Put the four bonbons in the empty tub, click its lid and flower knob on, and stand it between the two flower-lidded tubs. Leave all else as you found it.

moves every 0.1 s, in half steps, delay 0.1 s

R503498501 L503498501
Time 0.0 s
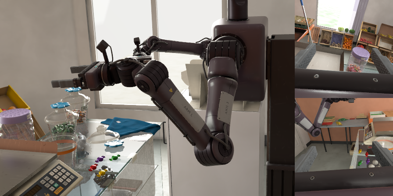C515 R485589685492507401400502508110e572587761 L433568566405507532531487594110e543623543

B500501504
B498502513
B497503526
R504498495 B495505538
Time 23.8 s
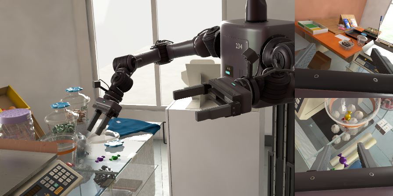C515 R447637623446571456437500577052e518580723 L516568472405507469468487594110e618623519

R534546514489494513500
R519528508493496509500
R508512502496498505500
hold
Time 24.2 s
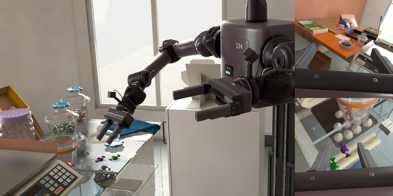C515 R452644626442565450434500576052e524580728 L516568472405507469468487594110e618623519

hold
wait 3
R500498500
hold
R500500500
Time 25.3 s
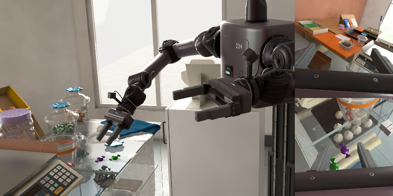C515 R451645625442565450434500576052e523581727 L516568472405507469468487594110e618623519

R486536485
R481546484
R486546488
R494540494
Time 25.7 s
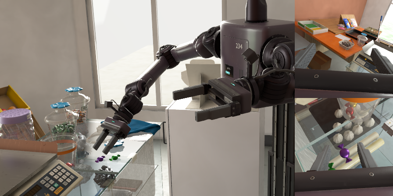C515 R447655622442565450434500575052e520586722 L516568472405507469468487594110e618623519

R501528497
R503516501
hold
R501502502
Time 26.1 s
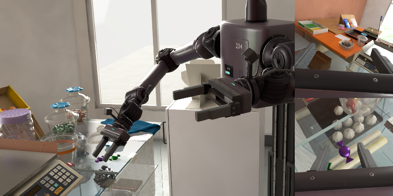C515 R447659621442564450434500575052e520589721 L516568472405507469468487594110e618623519

R501500502500500500469
hold
R501498502
hold
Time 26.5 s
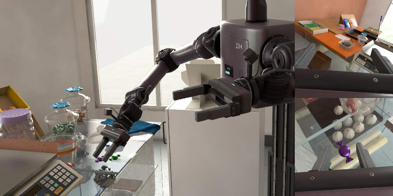C515 R447659621442565450434500575034e520589721 L516568472405507469468487594110e618623519

hold
hold
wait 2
R501484502501502497500
R498464501503504493500
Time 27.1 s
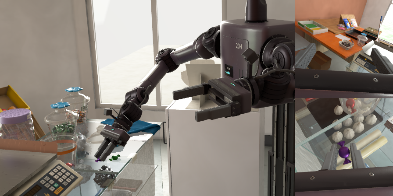C515 R447659621443565450434500576025e520588721 L516568472405507469468487594110e618623519

R493440500507506489500
R489422497510508485500
R484412493513510483500
R479410492513510483500
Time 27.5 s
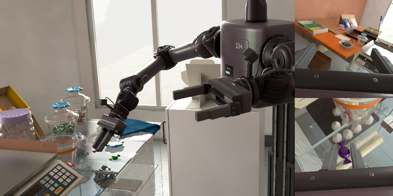C515 R445645621446572457439502579025e514584718 L516568472405507469468487594110e618623519

R470414490513510483500
R464420487512510481500
R452430482512510481500
R441444475513510483500e441454402
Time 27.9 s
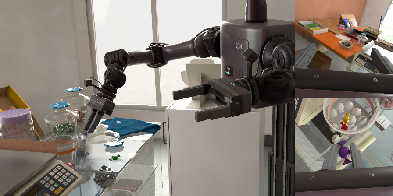C515 R437627618454583468445502584025e502579702 L516568472405507469468487594110e618623519

R435468469513510483500e448438394
R429488468511510484500e458426388
R431506471510510485500e471440387
R437516477509508488500e484456381 Le497498499
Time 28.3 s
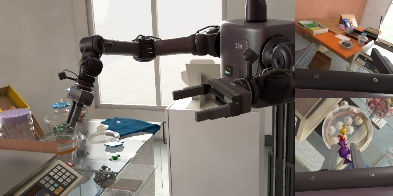C515 R421622611464591479452501588025e493565679 L516568472405507469468487594110e618623519

R454520486507506491500e494474394
R470514493505504497500e502490417
R486510499502502499500e503494447
Re502496476
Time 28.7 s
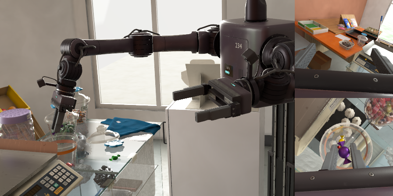C515 R412625607469594485455500589025e492561662 L516568472405507469468487594110e618623519

hold
hold
hold
hold
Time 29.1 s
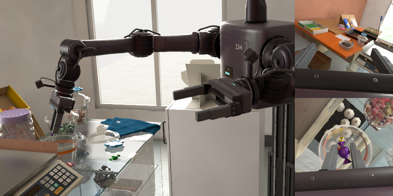C515 R412625607469594484456500590025e492560662 L516568472405507469468487594110e618623518

hold
R507502503
hold
hold
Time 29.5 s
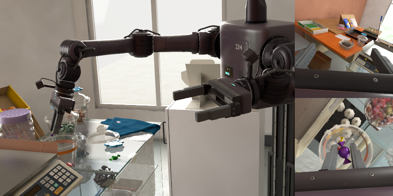C515 R412626607469594484455500590025e492561663 L516568472405507469468487594110e618623518

hold
hold
R503514505
R503532505
R503552505
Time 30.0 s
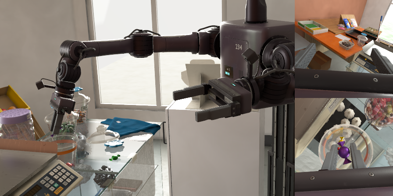C515 R412628607469594484455500590025e492562663 L516568472405507469468487594110e618623518

R502568503
R502570503
R502560503
R505540504
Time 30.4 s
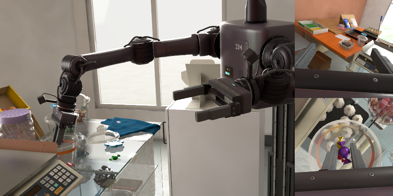C515 R412643607469594484456500590025e493569662 L516568472405507469468487594110e618623518

R507522503500500500514
R505508504
hold
hold
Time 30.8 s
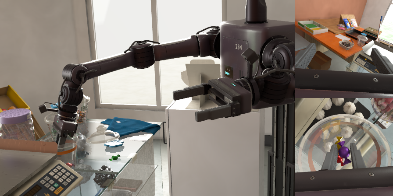C515 R412647607469594485456500590025e493571662 L516568472405507469468487594110e618623518

hold
hold
hold
hold
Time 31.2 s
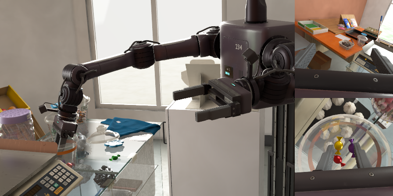C515 R412647607469594485456500590039e493571662 L516568472405507469468487594110e618623518

hold
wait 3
R503480505
R503458505
R505434504
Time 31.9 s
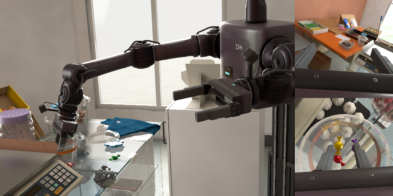C515 R412644607469594485456500590039e493569662 L516568472405507469468487594110e618623518

R509420504501500502508
R526426512498498504500
R546446519495496508500
R561470528493494511500
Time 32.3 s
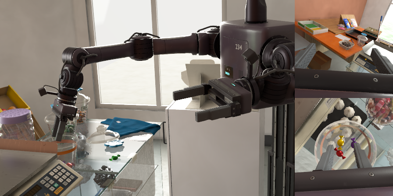C515 R415629608467593483455500589044e492563674 L516568471405507469468487594110e618623518

R570488530491494512500
R578498532491492512500
R584506531491492512500
R587514532489492513500
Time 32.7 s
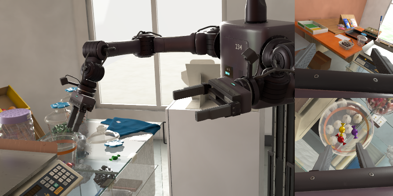C515 R431627615459588476450500587047e498568698 L516568472405507469468487594110e618623518

R589520531490490515500
R587528532490490515500
R583536529489490513500
R575546527489490513500
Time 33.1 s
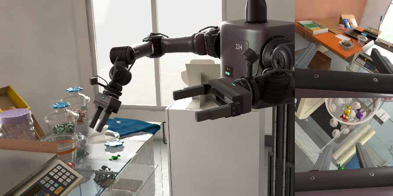C515 R450632621451580467444500583047e511572717 L516568472405507469468487594110e618623518

R568554524490492515500
R554548519491494512500
R534536514493494509500
R516520507
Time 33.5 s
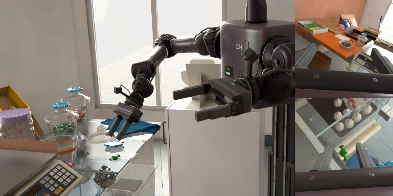C515 R463642626445573459440500580047e522574728 L516568472405507469468487594110e618623518

R505508501
hold
R503498501
hold
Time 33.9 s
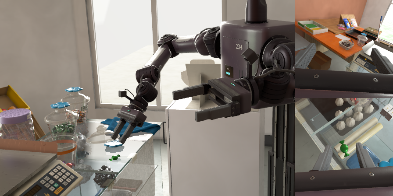C515 R464644627445572458439500579047e523574728 L516568472405507469468487594110e618623518

R499504498
R494516494
R487534489
R482546485498500501500
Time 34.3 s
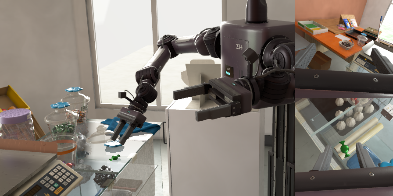C515 R463647626445572458439500579047e521576726 L516568472405507469468487594110e618623518

R486548488
R493542492
R499530498
R503520501
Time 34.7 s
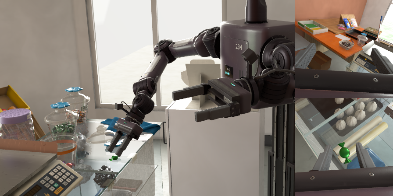C515 R460657623445572457439500579047e518580723 L516568472405507469468487594110e618623518

R503508501
R501502502
hold
R501498502501500502475
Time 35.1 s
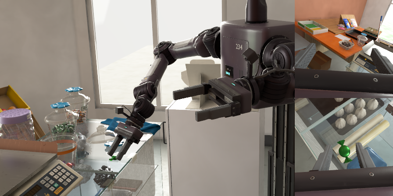C515 R460659623445572457439500579047e518581723 L516568472405507469468487594110e618623518

R503498501
R503500501
hold
hold
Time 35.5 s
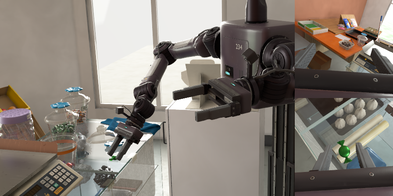C515 R460659623444571458439499579044e518581723 L516568472405507469468487594110e618623518

hold
hold
hold
R501498502500500500496
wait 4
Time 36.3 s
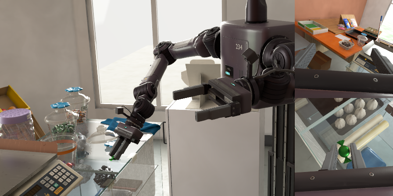C515 R460659623444572458439499579025e518581723 L516568472405507469468487594110e618623518

hold
R500500500
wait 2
R497482499501500497500
R492462498503502493500
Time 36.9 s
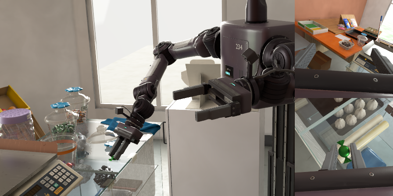C515 R459658622445572458439500579025e518581722 L516568472405507469468487594110e618623518

R478438495505506490500
R466420490509508488500e462474467
R457412486510508485500
R449414484510508485500
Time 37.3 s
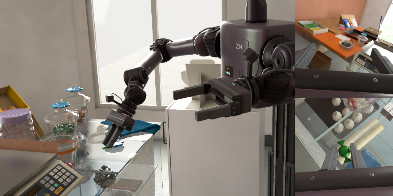C515 R452642620450579464443501582025e511575717 L516568472405507469468487594110e618623519

R440424482510508485500
R435430481511508487500
R434442479509508488500
R430452477509508488500
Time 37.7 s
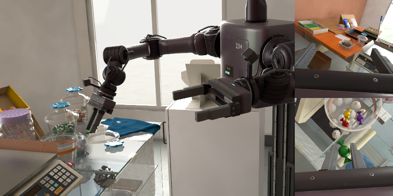C515 R438627616457586473448501586025e500570701 L516568472405507469468487594110e618623519

R424464475509508488500
R422476475509508488500
R426496477507506489500e478466390
R432510480505506490500e485460385
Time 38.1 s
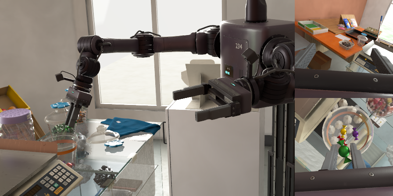C515 R421622609466592481453501588025e493563679 L516568472405507469468487594110e618623519

R448512487506506494500e495466395
R465512496505504497500e503482416
R479508501e504502449
Re501500471
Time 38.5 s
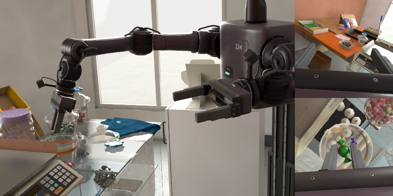C515 R412625606469594485455500589025e493558662 L516568471405507469468487594110e618623519

R502504508
hold
hold
hold
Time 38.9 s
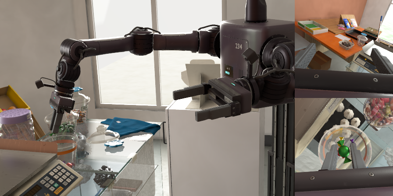C515 R412625607469594485455500590025e493558662 L516568472405507469468487594110e618623519

hold
R507500503
hold
hold
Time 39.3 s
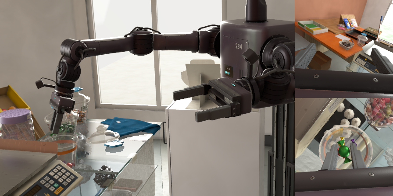C515 R412625607469594485455500589025e493558662 L516568472405507469468487594110e618623519

hold
hold
R502514503
R502532503
R503554505
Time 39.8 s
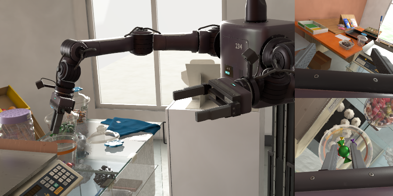C515 R412628607469594485455500590025e492560662 L516568472405507469468487594110e618623519

R503568505
R503570505
R504560502
R504540502
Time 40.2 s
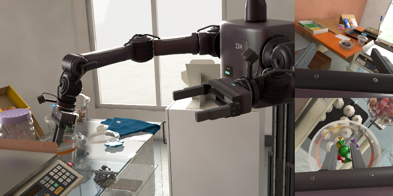C515 R412642607469594485455500590025e493567662 L516568472405507469468487594110e618623519

R504522502500502500514
R504508502
R504502502
hold
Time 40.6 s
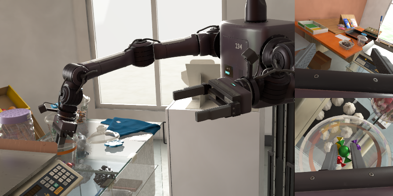C515 R412647607469594485456500590025e493569660 L516568472405507469468487594110e618623519

hold
hold
hold
hold
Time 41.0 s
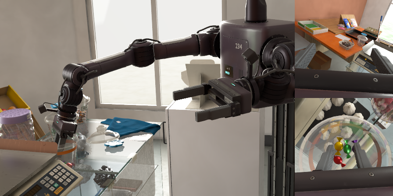C515 R412647607469594485456500590039e493569660 L516568472405507469468487594110e618623519

hold
hold
R504498507
hold
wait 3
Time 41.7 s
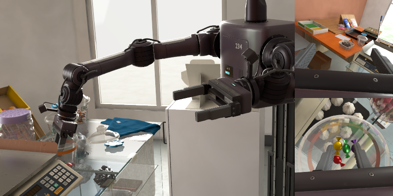C515 R412647607469594485456500590039e493569661 L516568472405507469468487594110e618623519

R504478502
R505456504
R506430506498500501500
R510416513498500501527
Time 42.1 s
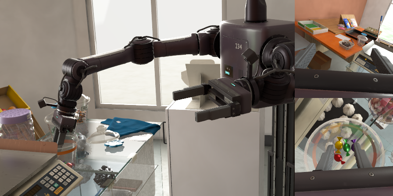C515 R412638607469594485456500590039e492565663 L516568472405507469468487594110e618623519

R519428535496504505500
R531452556495506510500
R541476576494508513500
R547490586492510514500
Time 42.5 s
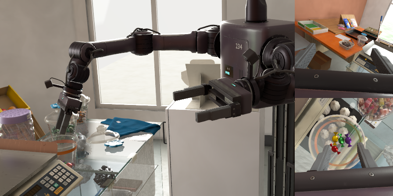C515 R418627618461591483460500592066e494561685 L516568472405507469468487594110e618623519

R552498590490510515500
R553500587490508515500
R554504589490508515500
R552506590490510515500
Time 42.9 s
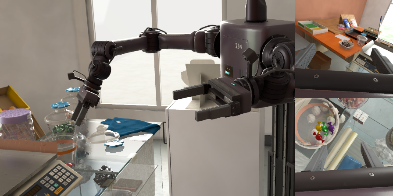C515 R429627638449584480467502594066e507565713 L516568472405507469468487594110e618623519

R551508593490510515500
R551510593491510517500
R554512594490510518500
R554512594489510516500
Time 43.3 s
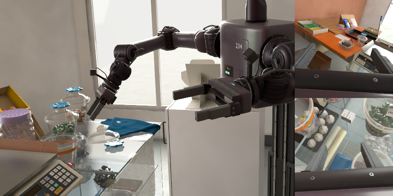C515 R440629659437575479474505597066e529566733 L516568472405507469468487594110e618623519

R551512593490510515500
R547516586493510516500
R536512564494508513500
R524508544493506509500
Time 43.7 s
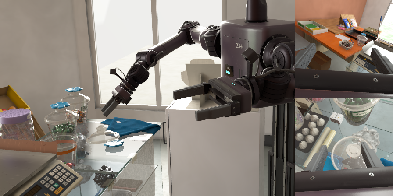C515 R450632677428566480481509598066e552561742 L516568472405507469468487594110e618623519

R512504521
hold
hold
hold
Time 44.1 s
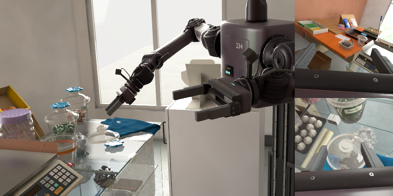C515 R451633679427565480482510598066e555560743 L516568472405507469468487594110e618623519

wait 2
R502500499
hold
R502500499
hold
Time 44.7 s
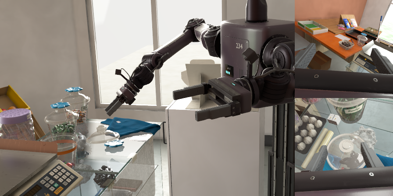C515 R451633679427565480482510598066e555560742 L516568472405507469468487594110e618623519

hold
R493508500
R482522497
R469538495499500498500
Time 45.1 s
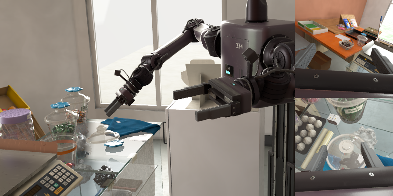C515 R449635679427565480482510598066e552561742 L516568472405507469468487594110e618623519

R463548492501498497500
R473548493501498497500
R485544495
R496530498
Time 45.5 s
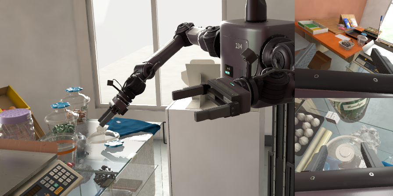C515 R442646677428566479481510598066e542564739 L516568472405507469468487594110e618623519

R504518500
R504506500
hold
hold
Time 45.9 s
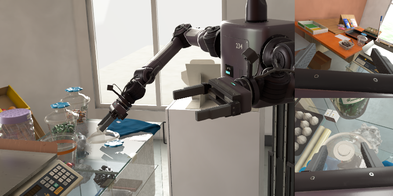C515 R443649677428566479481510598066e541565739 L516568472405507469468487594110e618623519

R500500500500500500468
hold
hold
hold
hold
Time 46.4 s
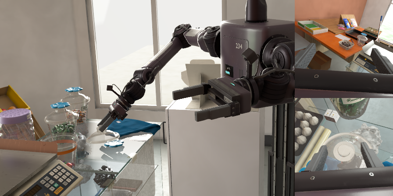C515 R442649677428566479481510598062e540565739 L516568472405507469468487594110e618623519

hold
hold
hold
R503498501
R503498501500500500494
